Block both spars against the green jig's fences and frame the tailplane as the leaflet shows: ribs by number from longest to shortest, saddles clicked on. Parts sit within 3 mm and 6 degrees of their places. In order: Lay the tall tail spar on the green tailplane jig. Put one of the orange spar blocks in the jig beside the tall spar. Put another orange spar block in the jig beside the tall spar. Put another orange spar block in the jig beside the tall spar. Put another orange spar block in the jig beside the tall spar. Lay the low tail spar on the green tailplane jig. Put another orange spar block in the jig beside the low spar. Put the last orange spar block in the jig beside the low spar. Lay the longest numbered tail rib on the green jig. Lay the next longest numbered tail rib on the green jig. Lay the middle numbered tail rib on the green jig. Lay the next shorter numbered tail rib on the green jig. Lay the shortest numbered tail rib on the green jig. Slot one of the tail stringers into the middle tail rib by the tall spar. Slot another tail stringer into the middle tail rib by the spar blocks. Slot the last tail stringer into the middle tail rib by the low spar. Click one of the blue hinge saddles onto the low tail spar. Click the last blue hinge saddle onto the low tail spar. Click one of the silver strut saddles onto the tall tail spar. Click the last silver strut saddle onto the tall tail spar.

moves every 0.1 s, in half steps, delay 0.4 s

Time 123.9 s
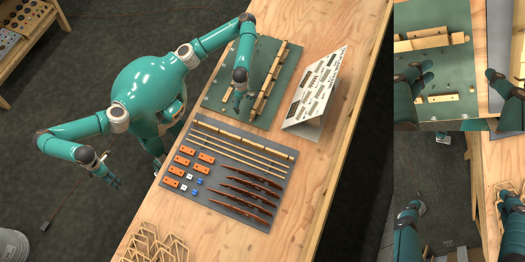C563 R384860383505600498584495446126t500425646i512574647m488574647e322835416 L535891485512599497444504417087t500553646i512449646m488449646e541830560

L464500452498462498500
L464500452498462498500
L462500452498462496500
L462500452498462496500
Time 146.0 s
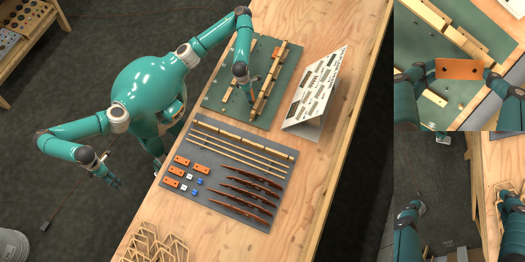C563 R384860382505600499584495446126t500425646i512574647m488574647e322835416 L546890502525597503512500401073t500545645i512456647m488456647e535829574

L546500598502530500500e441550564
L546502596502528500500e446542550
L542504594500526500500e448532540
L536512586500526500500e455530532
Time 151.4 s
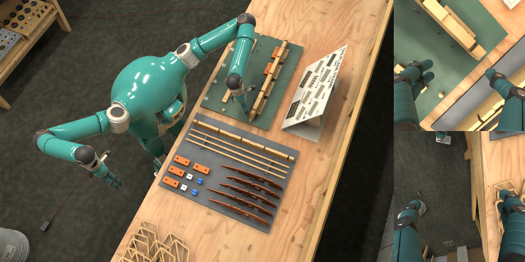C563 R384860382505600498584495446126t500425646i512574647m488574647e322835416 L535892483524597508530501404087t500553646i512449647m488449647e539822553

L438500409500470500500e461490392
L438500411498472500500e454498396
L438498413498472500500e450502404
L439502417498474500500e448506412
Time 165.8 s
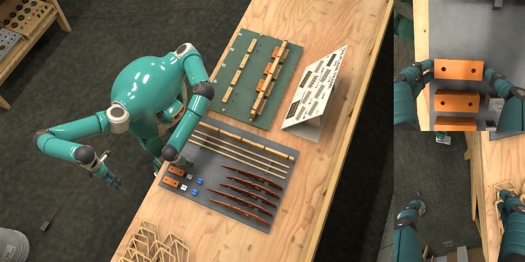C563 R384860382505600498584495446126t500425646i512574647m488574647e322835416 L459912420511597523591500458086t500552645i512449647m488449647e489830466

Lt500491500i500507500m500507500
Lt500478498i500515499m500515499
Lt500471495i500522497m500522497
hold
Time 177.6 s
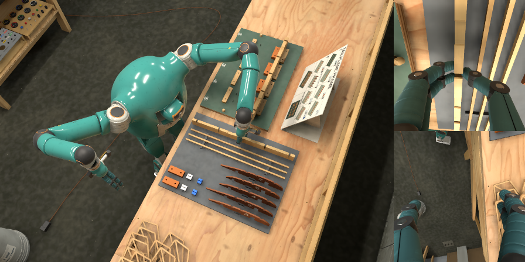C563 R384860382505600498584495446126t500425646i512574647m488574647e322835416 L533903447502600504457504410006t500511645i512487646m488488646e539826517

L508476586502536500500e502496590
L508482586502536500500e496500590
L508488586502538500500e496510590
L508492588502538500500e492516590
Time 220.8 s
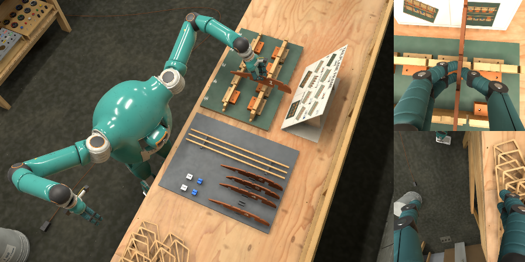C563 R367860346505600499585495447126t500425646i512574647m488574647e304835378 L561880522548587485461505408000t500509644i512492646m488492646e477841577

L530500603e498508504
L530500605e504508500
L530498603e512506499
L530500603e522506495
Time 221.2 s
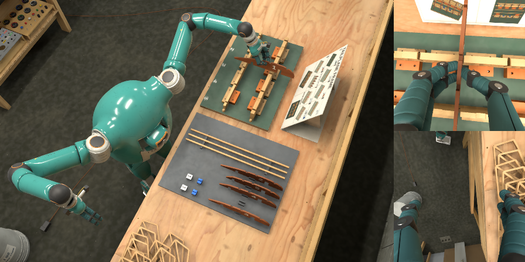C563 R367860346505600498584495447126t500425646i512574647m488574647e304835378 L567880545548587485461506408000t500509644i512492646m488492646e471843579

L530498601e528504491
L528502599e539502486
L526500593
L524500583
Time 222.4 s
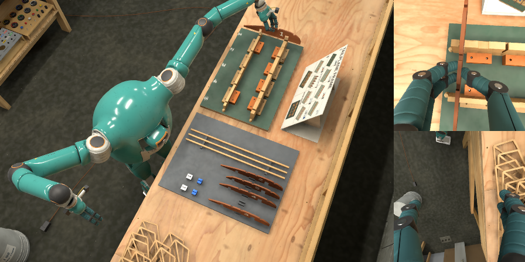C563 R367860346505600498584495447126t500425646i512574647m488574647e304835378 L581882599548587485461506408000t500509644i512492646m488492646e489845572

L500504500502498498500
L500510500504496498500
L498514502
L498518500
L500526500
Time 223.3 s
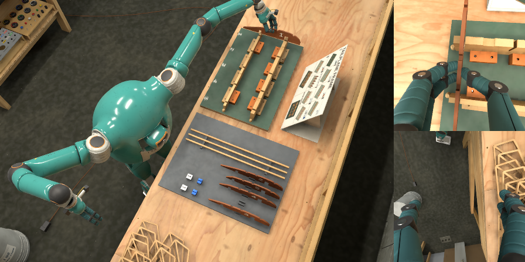C563 R366860346505600498584495447126t500425646i512574647m488574647e304835378 L581886600549587488463509408000t500509644i512492646m488492646e487846573

L500526500
L500526500e498516504
L504530498e500518502
L502526500
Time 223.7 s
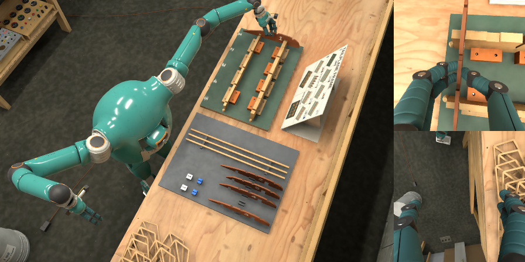C563 R367860346505600498584495447126t500425646i512574647m488574647e304835378 L581892600549587488463509408000t500509644i512492646m488492646e486848574

L500520500
hold
L500504500
hold
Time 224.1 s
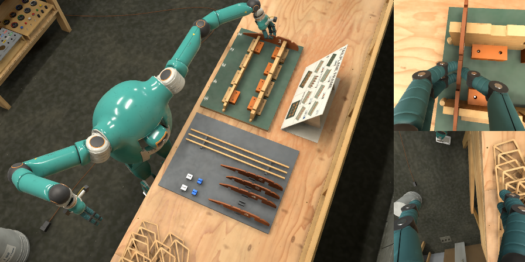C563 R367860346505600498584495447126t500425646i512574647m488574647e304835378 L581899600549587488462508408000t500509644i512492646m488492646e486852575

hold
L500502500t500488494i500511495m500511495
L500500500t500499500i500501500m500501500
Lt500501500i500499500m500499500
L500496498t500502500i500497500m500498500
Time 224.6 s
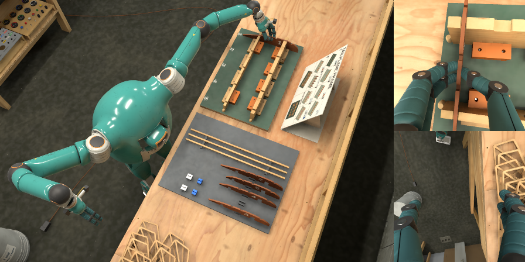C563 R366860346505600499584495447126t500425646i512574647m488574647e304835378 L581902600549587488462509408000t500509645i512492646m488492647e486852575

L500484498t500503499i500497499m500497499
L498470496t500505500i500495500m500494500
L495462480500500502500
L492460460
L487468431502500504500m500499500
L484480411502500506500e465486513
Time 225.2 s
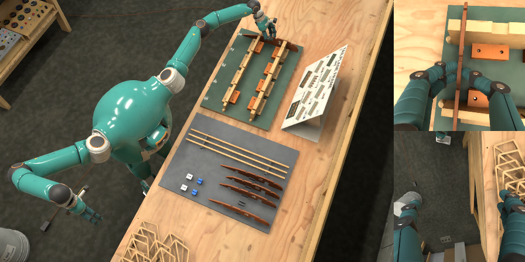C563 R367860346505600498584495447126t500425646i512574647m488574647e304835378 L581900600549587488462508408006t500512645i512489646m488489647e485852575

L482488401502500506500e472490509
L480494397502500506500e480488505
L480498395502500506500e490486502
L481498393500502506500e498486498
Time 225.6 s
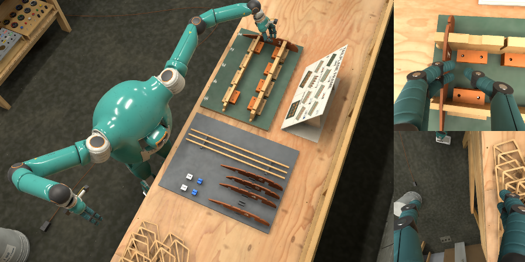C563 R366860346505600498584495447126t500425646i512574647m488574647e304835378 L579892589547588489462509408014t500516645i512485646m488484647e481847577

L481500393500502506500e506486494
L480502395502500506500e514488491
L480500395502500506500e522488489
L481500393502500508500e531488485
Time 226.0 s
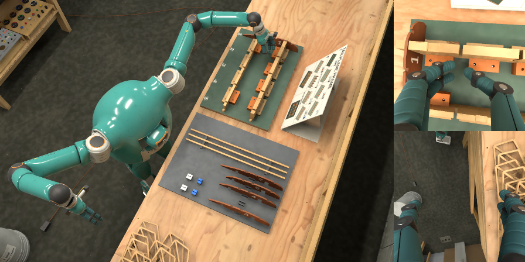C563 R366860346505600498584495447126t500425646i512574647m488574647e304835378 L575890566543590491462509408014t500516645i512485646m488484647e476845578

L481498393502502508500e537488482
L481500393502502506500e541490478
L480500395502500506500e545492472
L480500395502500506500e551492466
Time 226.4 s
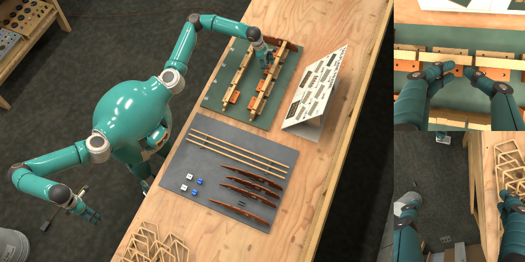C563 R366860346505600498584495447126t500425646i512574647m488574647e304835378 L571890543539592492462509408014t500516645i512485646m488484647e479842576

L481500393502500506500
L481498393500500506500
L478502395502500508500
L480500395502502506500
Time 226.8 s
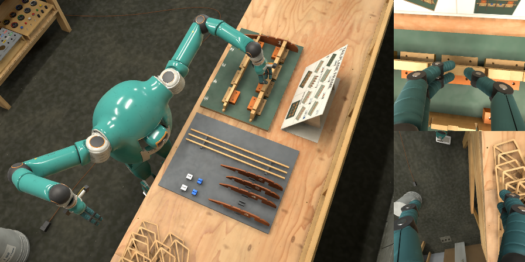C563 R367860346505600498585495447126t500425646i512574647m488574647e304835378 L567890522535593493461508408014t500516645i512485646m488484647e488839571

L481500393502502506500
L481500393502500506500
L479500393502500506500
L480500395502500506500e550492418
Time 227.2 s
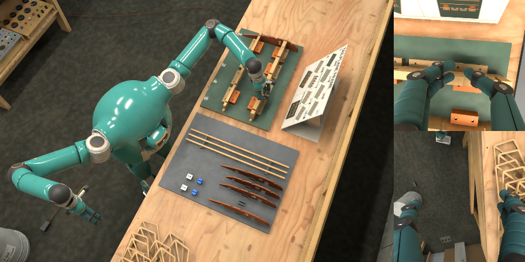C563 R366860346505600498584495447126t500425646i512574647m488574647e304835378 L563890496530595495461508408014t500516645i512485646m488484647e501838562

L480498395502500506500
L481498393502500506500
L481502393502500506500
L480500395502500504500
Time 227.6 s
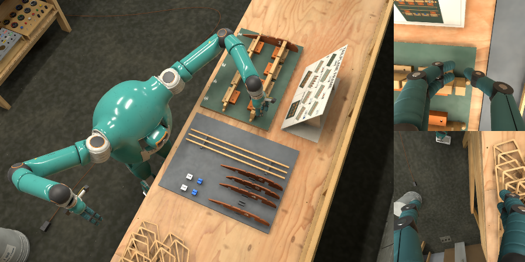C563 R367860346505600498584495447126t500425646i512574647m488574647e304835378 L559890476527596497460508409014t500516645i512485646m488484647e514837546

L478498395502502504500e518494399
L478500395502502506500
L480500395502500506500
L482502399502500504500
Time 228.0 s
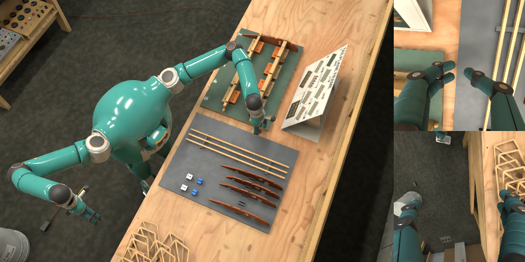C563 R367860346505600498585495447126t500425646i512574647m488574647e304835378 L554890449522598498460507409014t500516645i512485646m488484647e524836525

L482502403500500504500
L482506407500500504500
L482510415502500504500
L485514423502500504500
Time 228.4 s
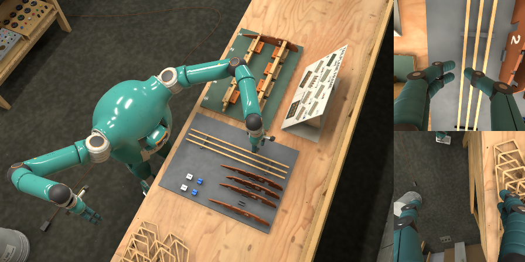C563 R366860346505600498584495447126t500425646i512574647m488574647e304835378 L550890426517598500459507409014t500516645i512485646m488484647e527836502

L489520437
L492526452500500502500
L495526474
L498522490
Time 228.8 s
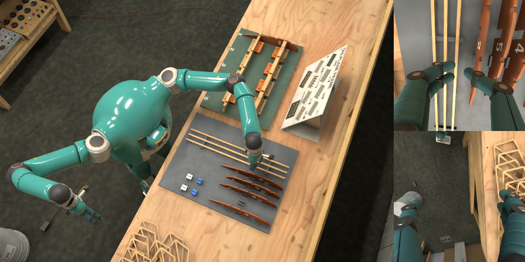C563 R367860346505600498584495447126t500425646i512574647m488574647e304835378 L546892407514599502459507409014t500516645i512485646m488484647e524838481

L500512498
hold
hold
L502514500
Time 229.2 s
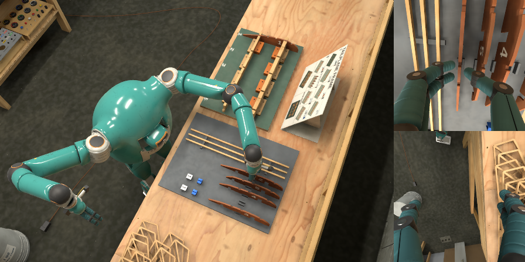C563 R366860346505600498584495447126t500425646i512574647m488574647e304835378 L545897398512599502459507409014t500516645i512485646m488484647e520842469

L502528502498502500500
L500530502
L500520500
L500510500
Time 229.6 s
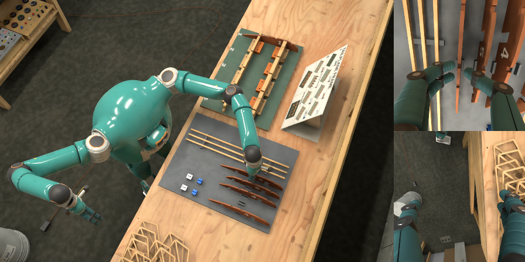C563 R366860346505600498584495447126t500425646i512574647m488574647e304835378 L545898398513599502459507409014t500516645i512485646m488484647e521842469

L500504500
hold
hold
Lt500496500i500505500m500506499
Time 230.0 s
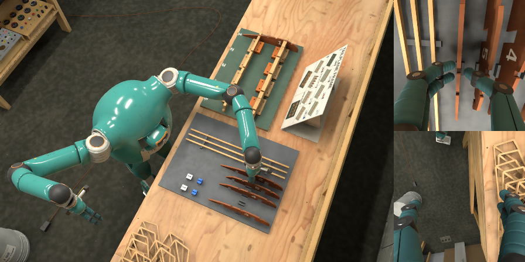C563 R367860346505600498584495447126t500425646i512574647m488574647e304835378 L545904398512599501458506409014t500516645i512485646m488484647e522845470

hold
Lt500496500i500505500m500505500
Lt500496500i500505500m500504500
Lt500496500i500505500m500504500
Lt500501500i500501500m500505500
Lt500495498i500504498m500504498
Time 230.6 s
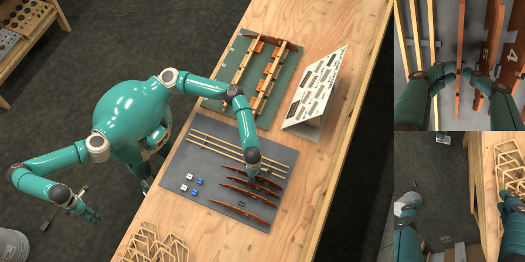C563 R367860346505600498584495447126t500425646i512574647m488574647e304835378 L545904398513599501458506409010t500514645i512487647m488487647e522845470

Lt500485492i500512494m500511494
Lt500475486i500518491m500517491
Lt500475485i500519490m500518490
Li500519490
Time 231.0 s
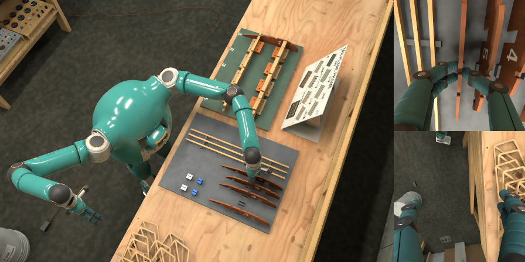C563 R366860346505600498584495447126t500425646i512574647m488574647e304835378 L545904398513599501458506409003t500511646i512491647m488491647e522845470

Lt500476486m500519490
hold
hold
L500490500
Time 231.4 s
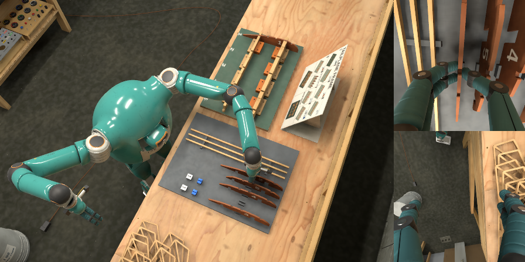C563 R367860346505600498585495447126t500425646i512574647m488574647e304835378 L545904398513599501458506409000t500510644i512492646m488493646e522845470

L500474500
L500456504
L501442512
L505438530
L506440552e510460550
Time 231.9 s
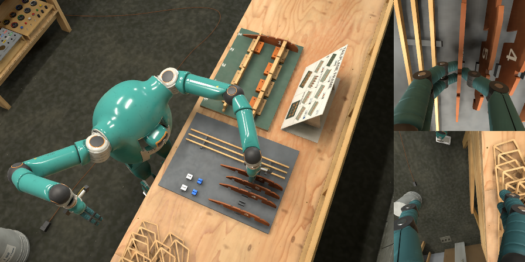C563 R367860346505600498584495447126t500425646i512574647m488574647e304835378 L545903398513599501458506409000t500509644i512493646m488493646e522845470

L509448572
L510458587
L512468593
L514480597
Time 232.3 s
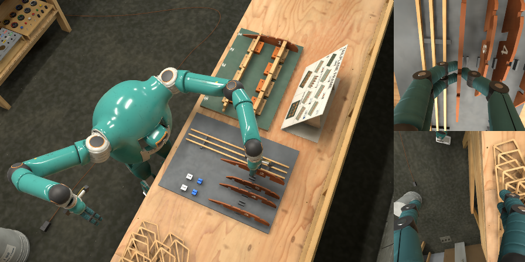C563 R366860346505600499584495447126t500425646i512574647m488574647e304835378 L546890403513599501458506409000t500509644i512493646m488493646e522839473

L514486601
L514490603
L516494603
L516498603
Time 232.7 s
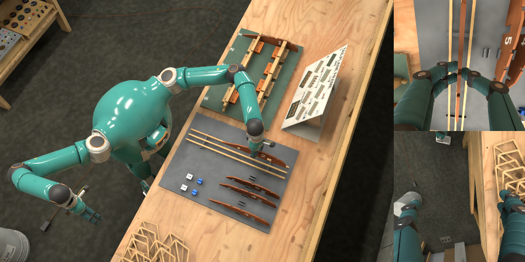C563 R366860346505600498584495447126t500425646i512574647m488574647e304835378 L548882422513599500458506409000t500509644i512493646m488493646e525833491

L516498605502500500500
L516500605
L516500605
L518500605
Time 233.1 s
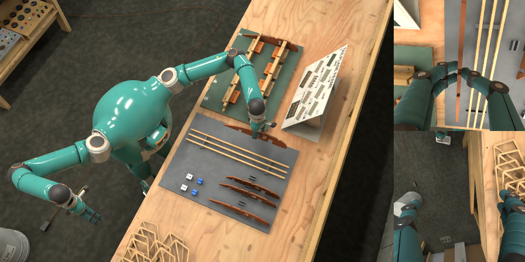C563 R367860346505600499584495447126t500425646i512574647m488574647e304835378 L551880444513599501458506409000t500509644i512493646m488493646e525833512

L518500605
L518500605
L518500605
L520498605
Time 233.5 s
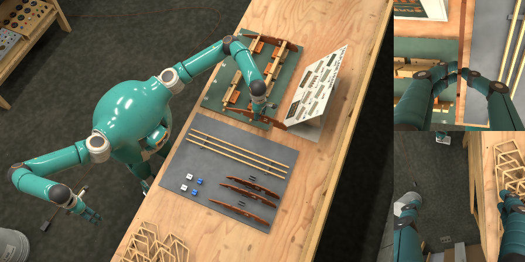C563 R367860346505600499584495447126t500425646i512574647m488574647e304835378 L554880468513599501458506409000t500509644i512493646m488493646e520834533

L520500605
L520500605
L520500605
L522498605e462510538
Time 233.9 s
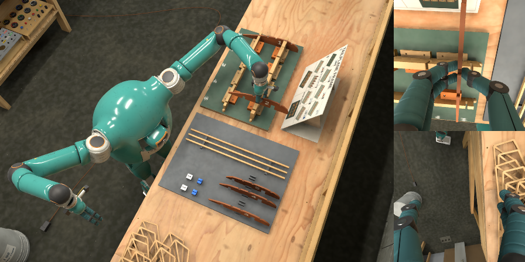C563 R367860346505600499584495447126t500425646i512574647m488574647e304835378 L557880491512599501458506409000t500509644i512493646m488493646e512836549

L522500605e467512533
L522500603e469510529
L522500605
L522498603
